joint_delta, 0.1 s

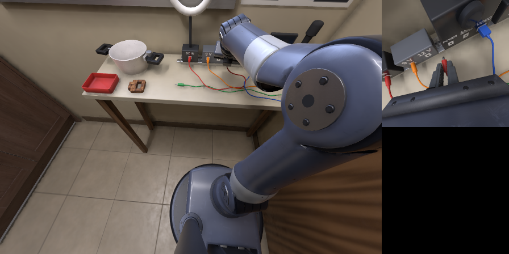R joints -11 13 88 -22 44 34, 570 42 875, 63 -14 -76, -20 -98 1, 11. Torso joints 218. Base. Camera 8 159 1228, 51 4 -86, 8 -100 0

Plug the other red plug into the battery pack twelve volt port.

R487520494548467427489
